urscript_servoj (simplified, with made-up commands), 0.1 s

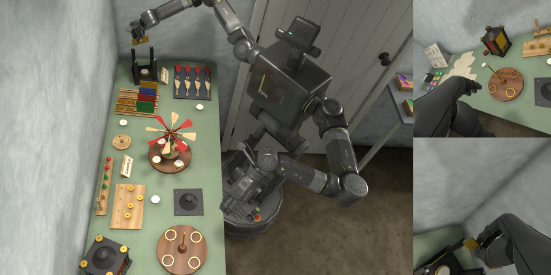R joints 40 112 -63 91 66 -65 89, 215 -761 243, -3 -3 -100, -5 -100 3, 0, tips 16 40 124, 22 54 126, 4 52 125, -13 49 122, -28 50 110. L joints 86 53 -78 116 59 -81 62, 484 203 287, 0 0 -100, -100 0 0, 96, tips 15 12 123, 21 -106 124, 4 -106 125, -13 -107 122, -28 -104 102. Torso joints 364. Base. Camera 1057 492 1521, -45 -37 -81, -73 67 10
right: servoj([0.6995, 1.9588, -1.0926, 1.5883, 1.1459, -1.1419, 1.5563])
right: rq_move(255)
right: set_thumb([0.016, 0.040, 0.124])
right: set_index([0.022, 0.054, 0.126])
right: set_middle([0.004, 0.052, 0.125])
right: set_ring([-0.013, 0.049, 0.122])
right: set_little([-0.028, 0.050, 0.110])
left: servoj([1.5036, 0.9310, -1.3601, 2.0173, 1.0311, -1.4165, 1.0837])
left: rq_move(0)
left: set_thumb([0.015, 0.012, 0.123])
left: set_index([0.021, -0.106, 0.124])
left: set_middle([0.004, -0.106, 0.125])
left: set_ring([-0.013, -0.107, 0.122])
left: set_little([-0.028, -0.104, 0.102])
set_torso([0.364])
set_base([0.000, 0.000, 0.0000])

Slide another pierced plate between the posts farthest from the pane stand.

right: servoj([0.6781, 1.9136, -1.0476, 1.5437, 1.1356, -1.2740, 1.6807])
right: set_thumb([0.016, 0.054, 0.119])
right: set_index([0.021, 0.044, 0.122])
right: set_middle([0.004, 0.051, 0.124])
right: set_ring([-0.012, 0.045, 0.120])
set_base([0.000, 0.000, -0.0002])
